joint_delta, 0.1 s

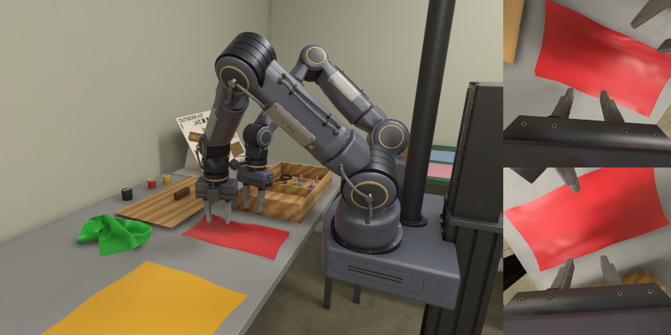R joints -14 51 20 104 -45 44 -8, 414 21 74, 2 9 -100, 96 -28 -1, 45. L joints 10 42 21 104 -44 44 -34, 466 144 74, 3 -9 -100, -96 -28 0, 45. Torso joints 529. Base. Camera -9 913 510, 41 -86 -30, -90 -43 1

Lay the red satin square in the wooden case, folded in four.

R526534530463477521414500 L520499514527481491432500 T499 B500500500
